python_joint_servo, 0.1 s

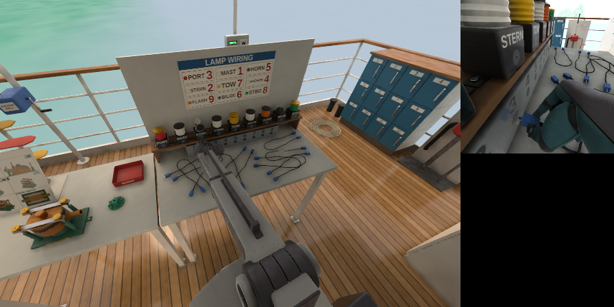R joints 2 77 192 -51 -59 131, 812 -151 46, 58 -11 -81, -17 -99 1, 0, tips 16 37 121, 16 61 122, 7 33 70, -8 29 64, -17 31 56. Torso joints 674. Base. Camera 27 135 836, 64 -31 -71, -44 -90 0
arm.servo_j([0.028, 1.339, 0.192, -0.889, -1.031, 2.288])
arm.gripper.move(0.000)
arm.move_thumb(0.016, 0.037, 0.121)
arm.move_index(0.016, 0.061, 0.122)
arm.move_middle(0.007, 0.033, 0.070)
arm.move_ring(-0.008, 0.029, 0.064)
arm.move_little(-0.017, 0.031, 0.056)
torso.move(0.674)
base.move(0.000, 0.000, 0.000)

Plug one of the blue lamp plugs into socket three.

arm.servo_j([0.029, 1.341, 0.199, -0.889, -1.032, 2.286])
arm.move_thumb(0.022, 0.071, 0.101)
arm.move_index(0.024, 0.024, 0.103)
arm.move_ring(-0.008, 0.029, 0.063)
arm.move_little(-0.016, 0.031, 0.057)
